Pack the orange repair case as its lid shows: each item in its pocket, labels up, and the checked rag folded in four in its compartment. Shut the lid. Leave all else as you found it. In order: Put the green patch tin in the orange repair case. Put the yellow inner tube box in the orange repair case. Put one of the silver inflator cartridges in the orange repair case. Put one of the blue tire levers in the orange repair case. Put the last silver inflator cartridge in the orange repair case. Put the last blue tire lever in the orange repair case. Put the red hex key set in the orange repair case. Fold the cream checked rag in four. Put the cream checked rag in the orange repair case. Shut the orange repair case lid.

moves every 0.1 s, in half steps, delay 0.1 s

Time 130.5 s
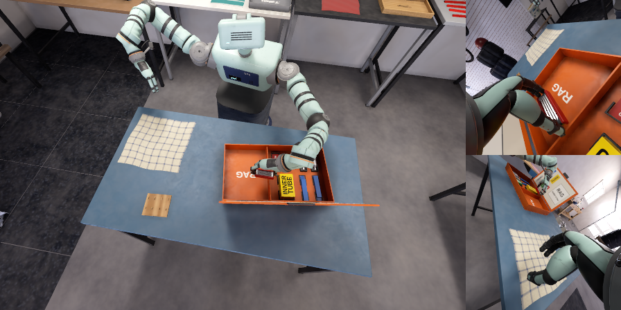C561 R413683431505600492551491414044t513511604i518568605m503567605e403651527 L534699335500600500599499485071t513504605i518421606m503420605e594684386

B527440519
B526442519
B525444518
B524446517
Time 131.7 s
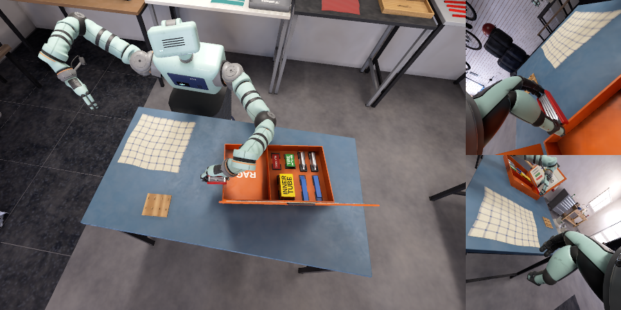C561 R354683405506600493563491423044t513511604i518568605m503567605e329651498 L489699328501600500600499500071t513504605i518421606m503420605e539684387

B512474509
B510478508
B508481506
B506485504
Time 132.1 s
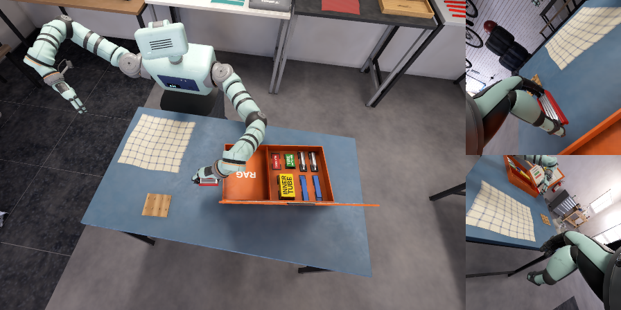C561 R345683400506600493565491424044t513511604i518568605m503567605e317651491 L481699326501600500600499502071t513504605i518421606m503420605e530684386

B505489503
B503492503
hold
hold
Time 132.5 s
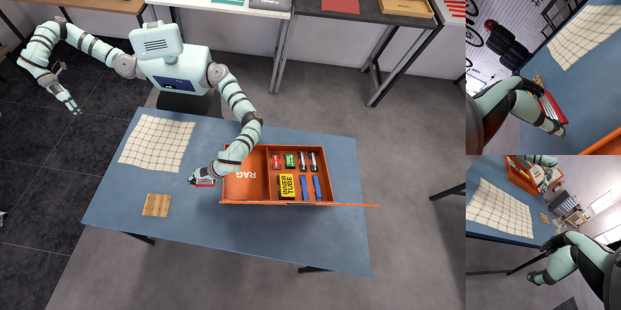C561 R341683398506600493566491425044t513511604i518568605m503567605e311651489 L478699326501600500600499503071t513504605i518421606m503420605e525684386

hold
hold
hold
L513498509500492500500
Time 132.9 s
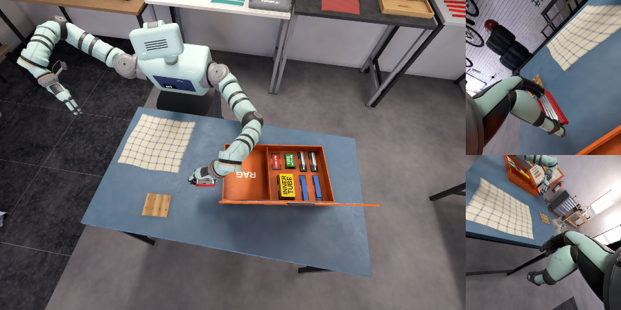C561 R342683398506600493566491425044t513511604i518568605m503567605e311651489 L479699326500600500600500503071t513504605i518421606m503420605e525684386

L527498516502484500500
L543496521504478503500
L554498525504470503500
L560500528504466501500
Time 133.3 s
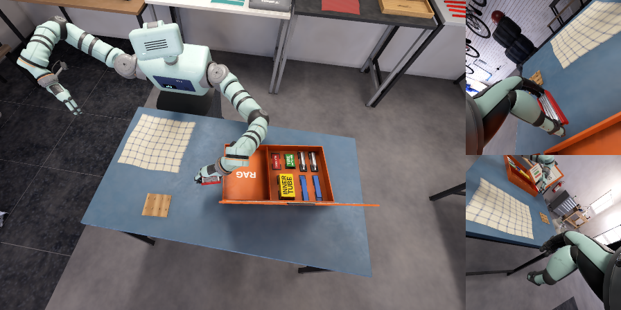C561 R342683398506600493566491425044t513511604i518568605m503567605e311651489 L485699329499600501599500517071t513504605i518421606m503420605e532685390

L564498529504464501500
L564498529505464503500
L564500529505464503500
L566500529504464501500t499482502m501506500
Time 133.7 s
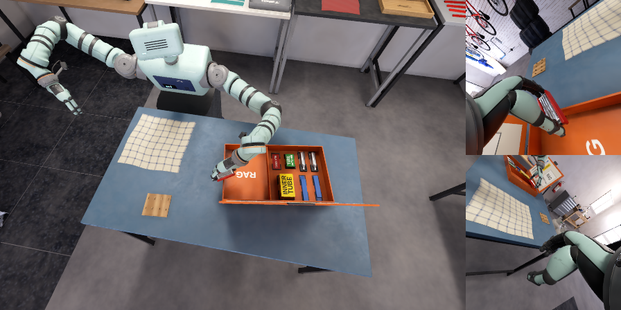C561 R342683398506600493566491425044t513511604i518568605m503567605e311651489 L499700335497600504590501543071t513504605i518421606m503420605e546685402

L565498531504464503500
L565498531505464503500
L566500529505464503500
L564500529506464501500
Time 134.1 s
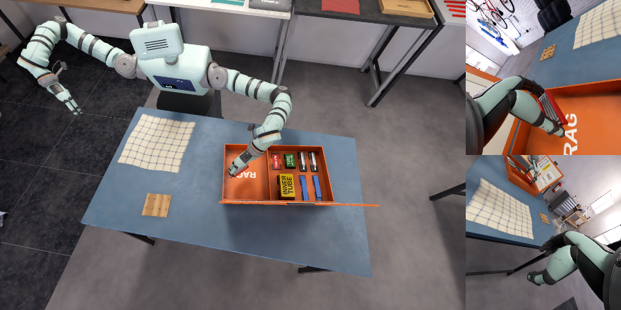C561 R342683398506600493566491425044t513511604i518568605m503567605e311651488 L513700341494600506575500567071t512504605i518421606m504420605e556679417

L563500531506464501500
L563498533506464501500
L563498533504464501500
L563498533504464501500e480426551
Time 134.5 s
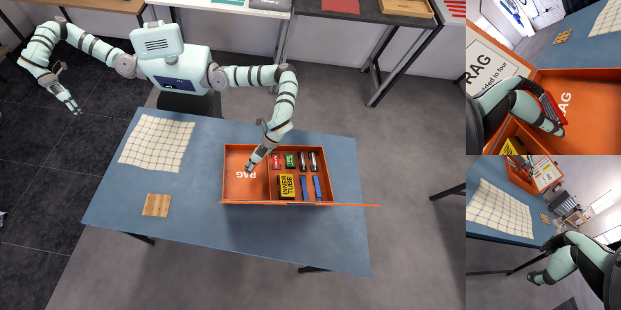C561 R342683398506600493566491425044t513511604i518568605m503567605e311651488 L527701347491599508553498585071t512504605i518421606m504420605e559662433

L563498531504462501500t502482502m500506500e490458543
L565500531504462501500e494476540
L565500531504464501500e497486534
L558504528506464501500e500494529
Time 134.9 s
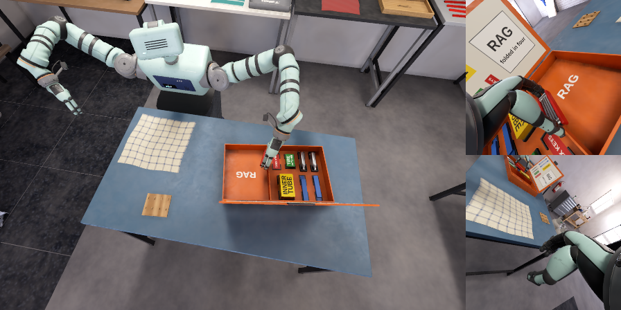C561 R342683398506600493566491425044t513511604i518568605m503567605e311651488 L541702354487599507527496596071t513504605i518421606m504420605e556650444

L552510525506466501500e502498523
L544526523504474501500e503504515
L533540519502482500500e509512508
L520542510
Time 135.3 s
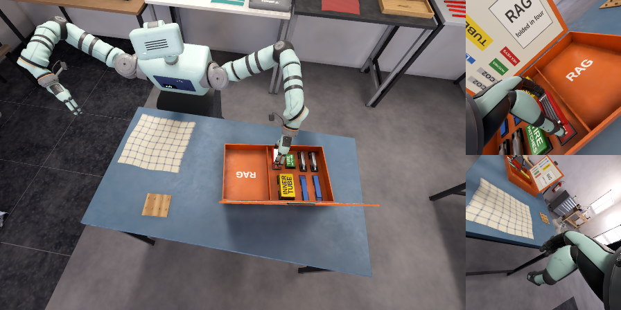C561 R342683398506600493566491425044t513511604i518568605m503567605e311652488 L552706359484598507505493600071t513504605i518421606m504420606e556649450

L509536506500498498500
L501520504
hold
hold
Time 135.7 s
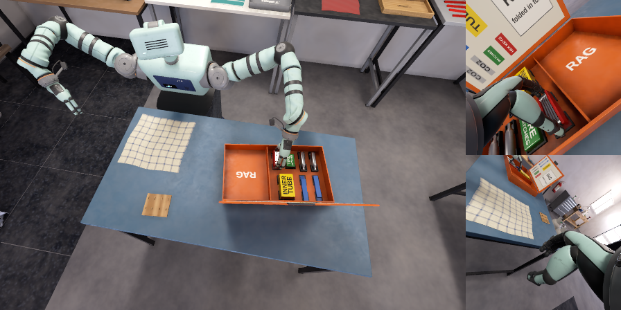C561 R342683398506600493566491425044t513511604i518568605m503567605e311651488 L554713359484599507502493600071t513504605i518421606m504420606e557650451

L500496502
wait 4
L498496502
hold
hold
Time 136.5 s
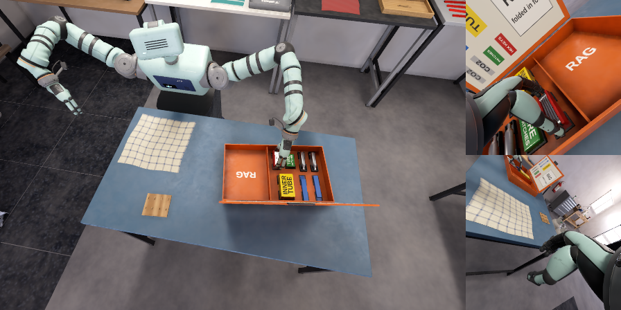C561 R342683398506600493566491425044t513511604i518568605m503567605e311651488 L554713359485599507502493600071t513504605i518421606m504420606e557650450

hold
L500498502
L501502504500498500500
L501504504
L502504502
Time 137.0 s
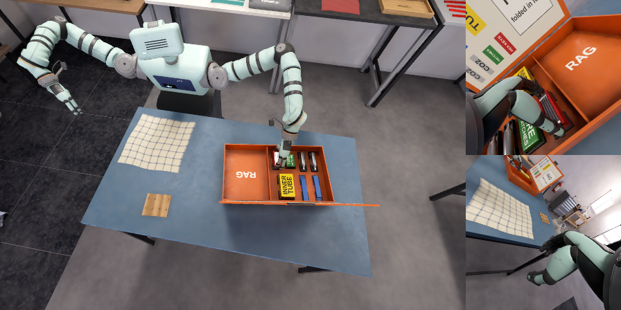C561 R342683398506600493566491425044t513511604i518568605m503567605e311651488 L554714359484599507502493600071t513504605i518421606m504420606e557650450

L500502498498500500500
L501500496496500499500
L500500500492498500500
L501500504485498501500t501481502m499505499
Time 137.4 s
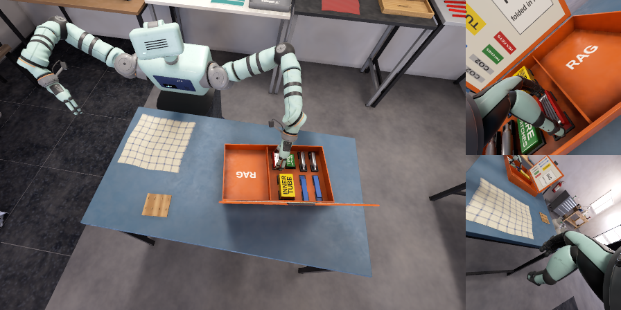C561 R342683398506600493566491425044t513511604i518568605m503567605e311651488 L554715359485599505501495600071t513505605i518421606m504421606e557651450

L503498507
L505496505496500497500
L501500504501500486500
L495502503501500476500
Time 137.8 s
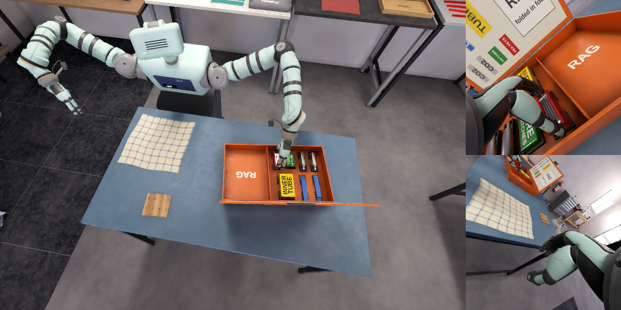C561 R342683398506600493566491425044t513511604i518568605m503567605e311651488 L555716359486599499501501600071t513505605i518421606m503420605e557650452

L493504503498500479500
L493504503498500487500
L498502502499500494500
hold
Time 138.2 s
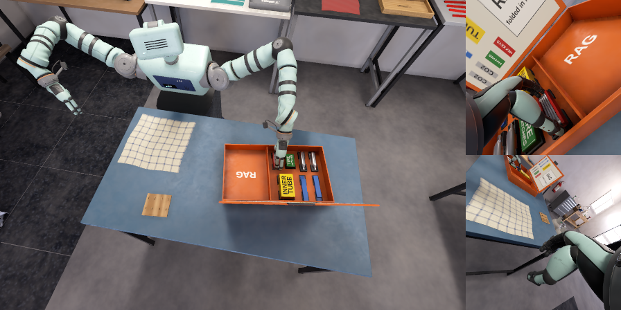C561 R342683398506600493566491425044t513511604i518568605m503567605e311651488 L554717359500600499501501600071t514505605i517421606m503420605e554646451

hold
Lt500486502i500510500m500503500
Lt500495501i500503500m500501500
Lt500501500i500499500m500499500
L500498502t500501500m500499500
Lt500501500i500498501m500498500
Lt500501500i500498501m500497500
